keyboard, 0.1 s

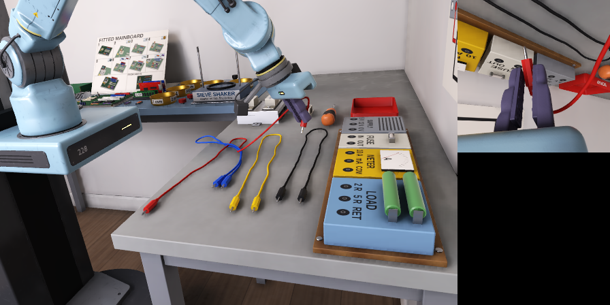R 119 203 701, 45 89 4, -42 16 90, 11. Base. Camera 296, -4 35 93, 99 12 0

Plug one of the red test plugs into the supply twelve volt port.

> d15 r3 w13 i2 e2 l3 x11
